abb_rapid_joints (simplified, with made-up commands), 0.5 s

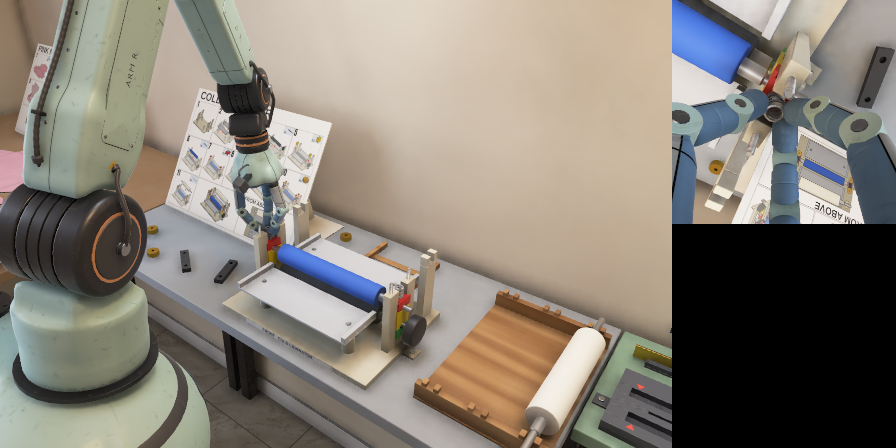R joints -20 18 122 -15 37 -58, 362 106 130, -1 -12 -99, 0 99 -12, 8, tips 0 -21 147, 7 5 146, -7 5 146. Torso joints 279. Base. Camera -254 -571 644, 67 55 -49, 63 -77 0
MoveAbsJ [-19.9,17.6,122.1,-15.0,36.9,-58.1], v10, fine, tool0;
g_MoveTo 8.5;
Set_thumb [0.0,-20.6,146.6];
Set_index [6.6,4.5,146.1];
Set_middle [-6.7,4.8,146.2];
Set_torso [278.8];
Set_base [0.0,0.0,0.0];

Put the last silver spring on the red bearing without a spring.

MoveAbsJ [-19.9,17.7,122.2,-15.2,36.6,-58.0], v10, fine, tool0;
g_MoveTo 15.5;
Set_thumb [0.0,-24.6,145.6];
Set_index [9.6,6.5,146.1];
Set_middle [-9.7,6.8,146.2];
